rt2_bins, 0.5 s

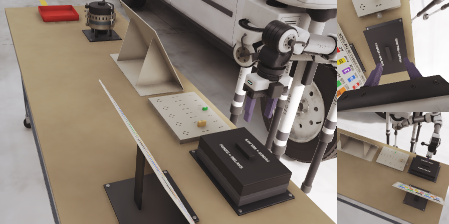R 485 385 185, 0 -1 -100, -100 -2 0, 60. Base. Camera 1095 1029 687, -39 -76 -52, -91 41 9

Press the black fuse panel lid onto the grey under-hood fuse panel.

1 128 128 128 128 128 128 117 128 128 128
